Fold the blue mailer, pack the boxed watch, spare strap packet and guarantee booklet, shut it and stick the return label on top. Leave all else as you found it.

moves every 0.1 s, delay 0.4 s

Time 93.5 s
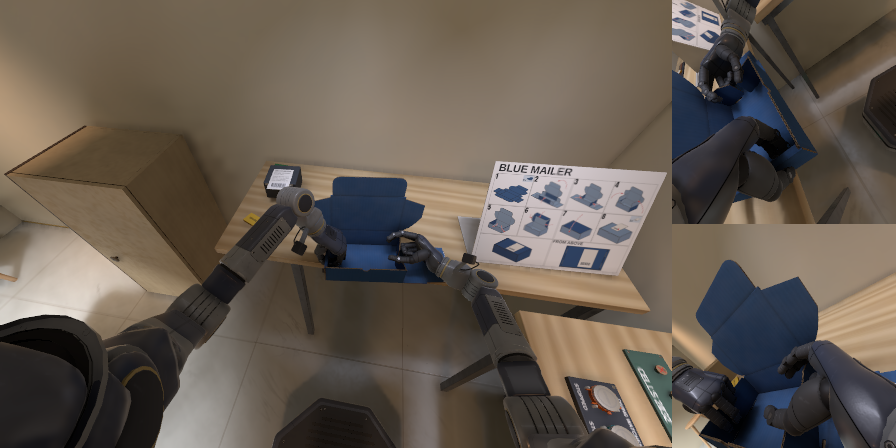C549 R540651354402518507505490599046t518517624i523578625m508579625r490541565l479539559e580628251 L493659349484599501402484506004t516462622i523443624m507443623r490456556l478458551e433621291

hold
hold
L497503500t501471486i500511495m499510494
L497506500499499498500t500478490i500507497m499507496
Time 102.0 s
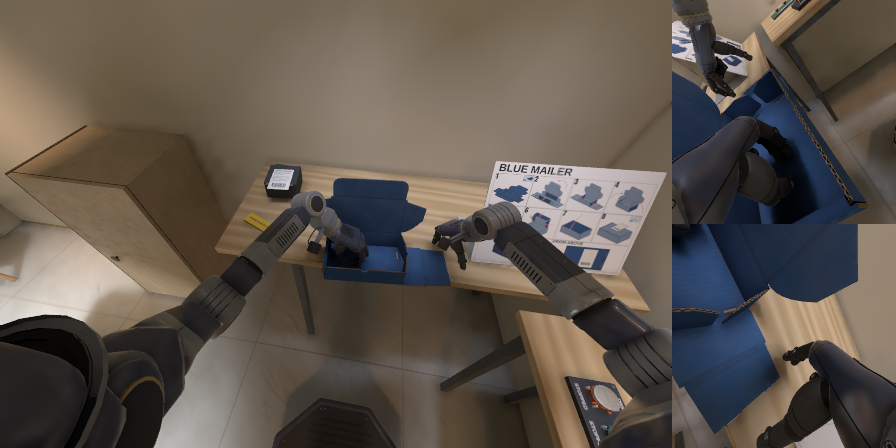C549 R582655355524596489468519593096t515488623i524604625m506607625r490541566l479539560e609598265 L510664354500600501401500510021t514471624i524435625m506436625r490460566l479461559e441618297

R499499495502498503500t500504501i500498500m500495500 Lt501499500r500499498
R499499493503497504500 Lm500499501r500499500
R499498492505496505500t500505501 Lr500500501l500501501
R498498491505495505500i500501499m500497501 Lt501500500r500500502l500501502
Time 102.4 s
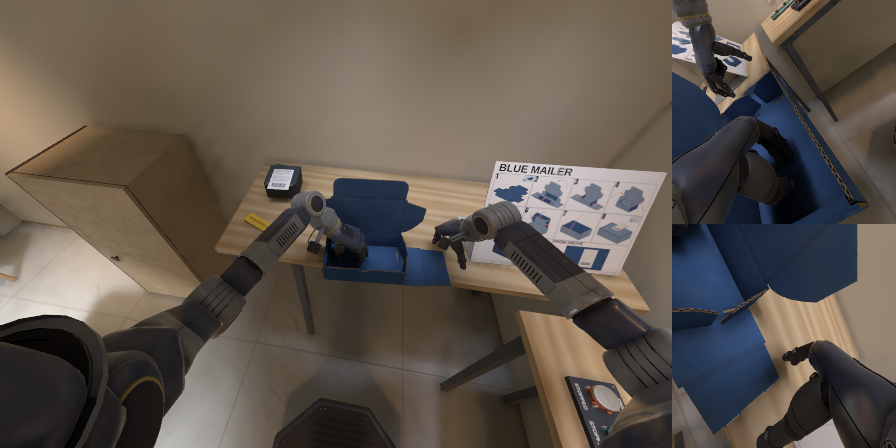C549 R582655354524597490468518593096t515488623i524601626m506605625r490541566l479539560e609598264 L510664353500600500401500511020t514471624i524435625m506437624r490460562l479460555e441618297

R498499491505496505500t500505501i500502499m500495501 Li499500500
R499499491504496505500t500504500m500495500 Lm500499500r500500502l500500502
R498498491504496505500t500505500i500501498m500495500 Li500499500
R498498491505496505500t500502500i501500499m500501500
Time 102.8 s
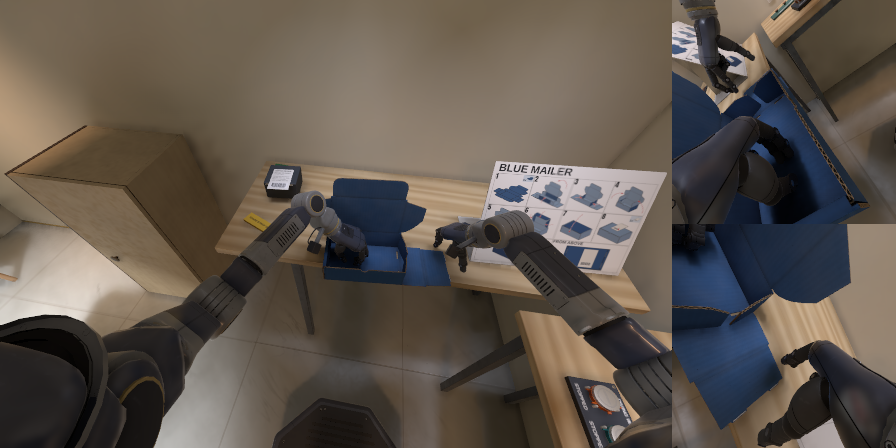C549 R581654351517598497461509592090t515494624i523597627m506601625r490541566l479539560e611601257 L510664354500600501401500511020t515471624i524436625m506436625r490460562l479460556e441618297

R498499491505496505500t500507501i500502499m500496500r500500499l500500499 Lt501498500i500501500m500501500
R499499492504496505500t500501500i500503499m500498500r500499500l501500500 Lt501496500r500500499l501500499
R499499492504496505500t500503500i500496499m500495500 Lt501495500i499502500m500502500r500500497l501500498
R499498491505496505500t500501499i500491499m500495500
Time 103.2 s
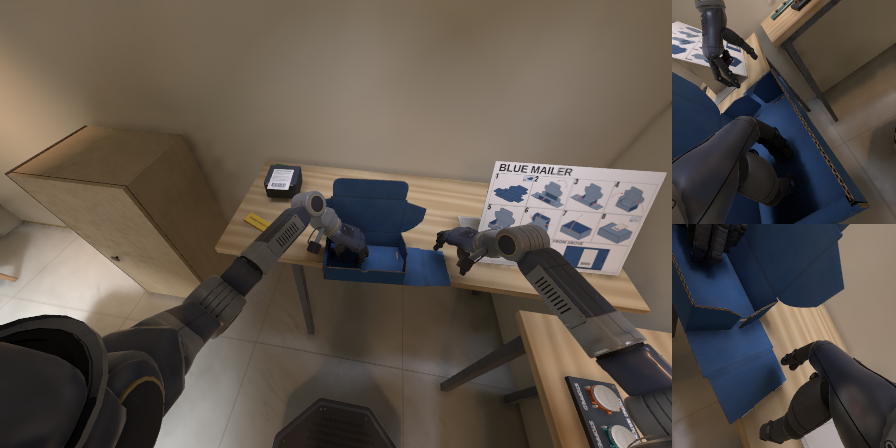C549 R581654347509599505455499589082t515499625i523595626m506596625r490541566l479539560e611605248 L510664354500600501401500511020t515471624i524435625m506435625r490460564l478460558e441618297

R498498491505496505500t500502500i500490500 Lt500497500r500500497l500500498
R498499491504496505500t500503500i500496500m500495500e498505485 Lt500499500i500501500m500499500r500499498
R498500492505496506500t500504500i500495500m500495500e497505486 Lr500499500
R498501492506495506500i500496500m500495500 Ll500500501
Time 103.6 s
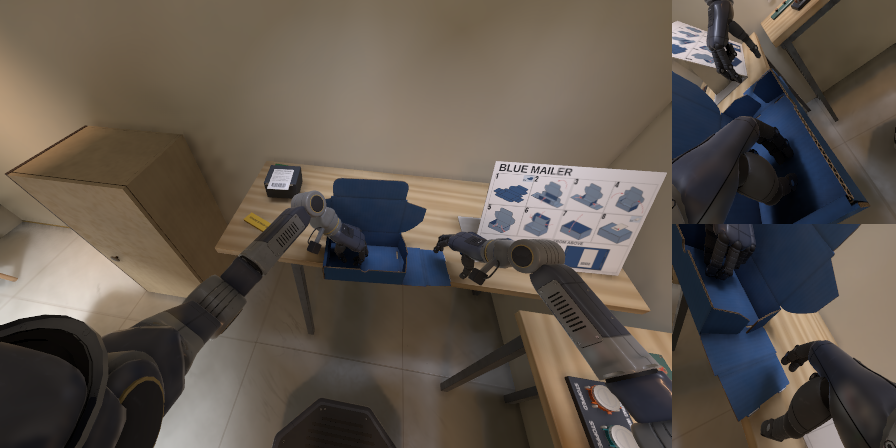C549 R580653344501599513450489586074t515502625i523592625m506592625r490540566l479539560e610609241 L510664354500600501401500511019t515470624i524435625m506437625r490460562l479460556e441618297

R497502491506494506500t500505500i500496500m500495500 Lt500501500m500499500r500500502
R496504491506494507500i500495500m500495500 Li500499500l500500502
R496505491506494508500t500506500m500495500 Lr500501502
R495506491507494508500t500503500i500495500m500495500
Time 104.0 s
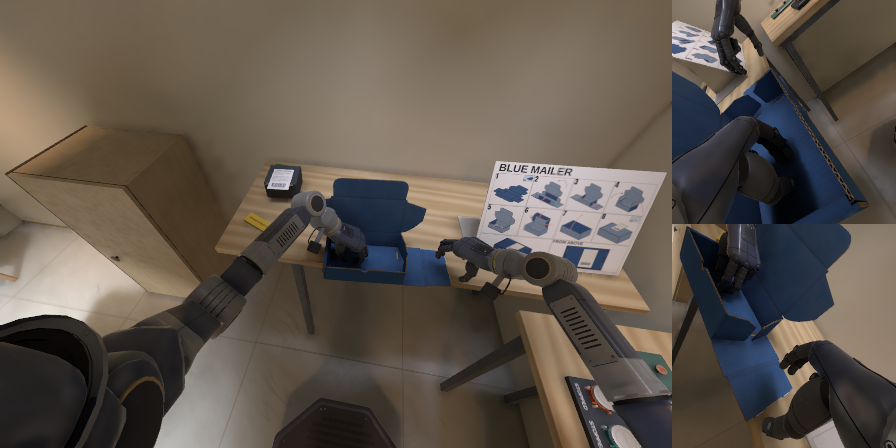C549 R579653341493598520447479582065t515506625i523586625m506586625r490540566l479539560e609611235 L510664354500600501401500511019t515470624i524436625m506436625r490459561l479460555e441618297

R495506491508494508500t500506500i500495500m500495500 Lt500499500i500500501
R495506490508493508500t500504500i500495500m500495500 Lt500497500i500501500m500501500
R495507490507493508500t500506500i500495500m500495500 Lr500499498l501500499
R495507491507493508500i500495500m500496500 Ll501500498
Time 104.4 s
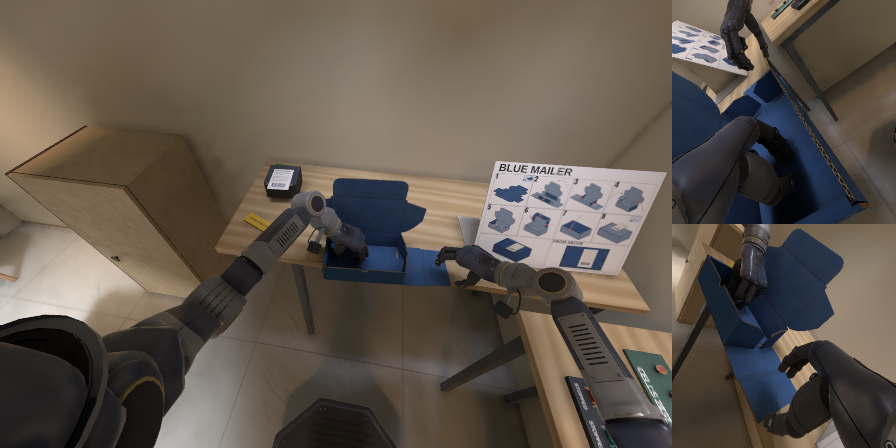C549 R577655337478593530442463573053t515511625i523580625m506580625r490540566l479539560e602618228 L510664354500600501401500511020t515470624i524436625m506436625r490460563l478460557e441618297

R494507492507493508500t500504500i500495500m500496500 Lt500498500
R495506493506494507500t500504500 Lt500499500m500499500
R496505494505496505500t500505500 Li500500501r500500501l500500501
R498503497503498503500t500508499i500496499m500496499r500501499l500501499 Lt500500501
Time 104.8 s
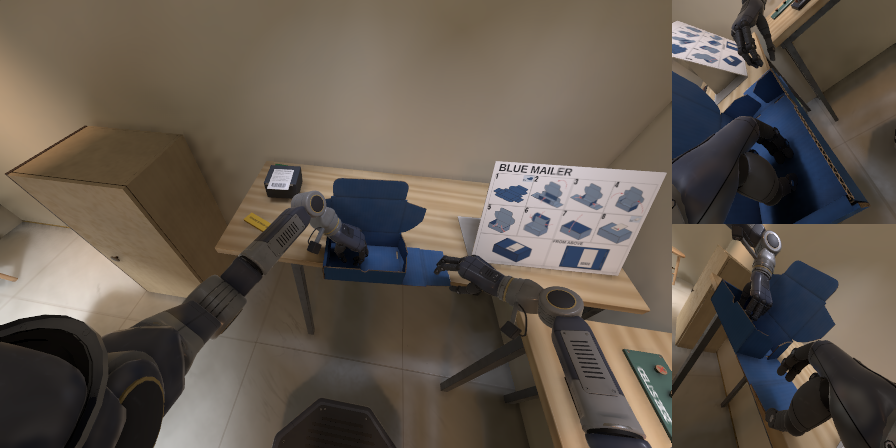C549 R574657333464585538441448561041t515517625i523574625m506574625r490540566l479539560e595624225 L510664354500600501401500510019t515470624i524435625m506436625r490459562l479460556e441618297

Rt500502500i501500500m501500500r500501500l499500500 Ll500500502
Ri500501500 Li500499500r500500501
Rl500500501 Lr500501501
Rt500501500i499500500m500499500 Lt500501500r500501501
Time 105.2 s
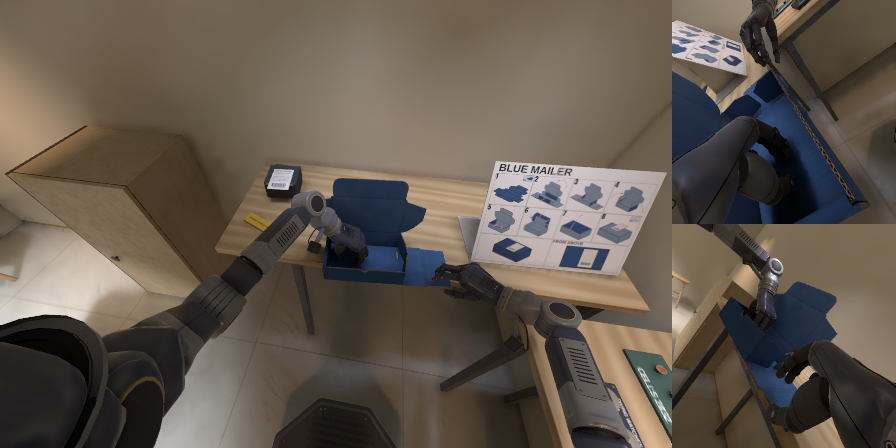C549 R572659330455579542442438553034t515521625i523571625m506571625r490540566l479539560e591626226 L510664354500600501401500510020t515470624i524436625m506436625r490459562l479460556e441618297

R500498504501499497500t500501500i500499500m500499500 Lr500500501l500500501
R500497509502497494500t500503500i500498500m500497500
R500495515503495491500t500504499m500498500l500500499
R499493521505494487500t500502500l500500499e519487520
R497493526506493485500t500503500i500499500m500498500e519485524 Lr500500501
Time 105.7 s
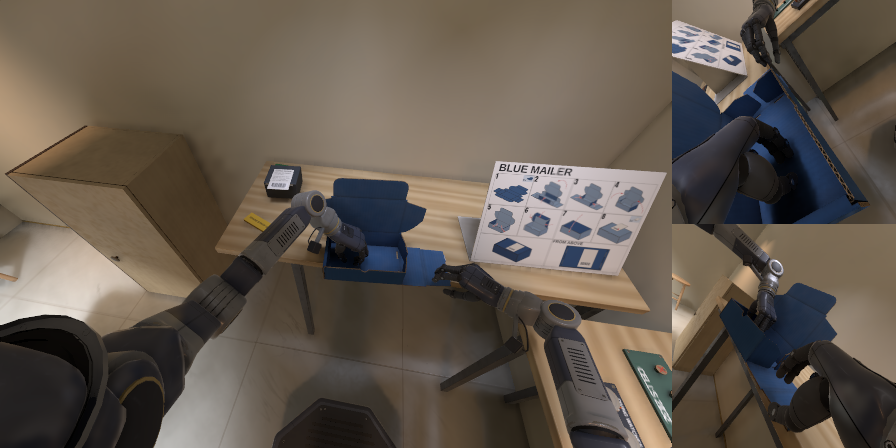C549 R572659331455579542440439552031t515524625i523570625m507570625r490541566l479539560e592625227 L510664354500600501401500510020t515470624i524436625m506436625r491460564l479460558e441618298

R494495528506493485500t501509498i500496499m499496498r500500498l500500499e515487527 Lm500499500
R490499530506493486500t500501500i500499500m500499500r500499500l500500501e510489530
R485504531506493486500i500499500e505490531
R480506526505495489500e499493526 Lt500499500m500501500
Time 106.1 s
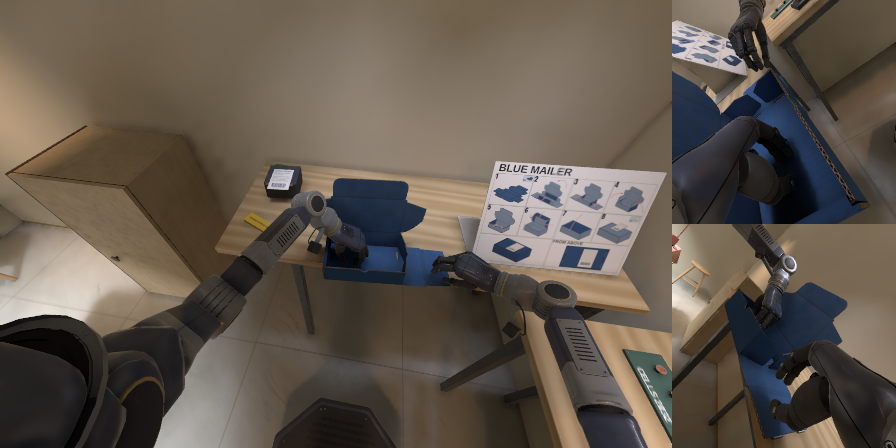C549 R572656340466583543426448542026t515527624i523569625m507568625r490541566l479539559e599620235 L510664354500600501401500511020t515470624i524436625m506436625r491459564l479460558e441618297

R476507517504496492500e496498517 Lr499500499
R474505507506497496500t500499500e492506505 Ll500500499
R473503500509498499500e487513493 Lr500500498
R474502497511498500500e484515489
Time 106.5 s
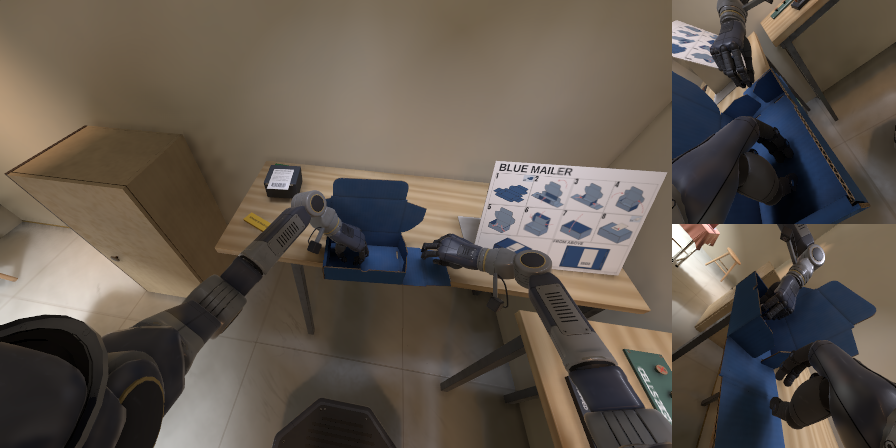C549 R567658353478585547413461530023t515528624i523567625m507567625r490540566l478539560e602616248 L510664354500600501401500511020t515470624i524436625m506435625r491459565l479460558e441618297

R475502497512497501500e483515490
R476502502512495501500e484512498
R477501509512493500500e487506509
R480502513510493499500
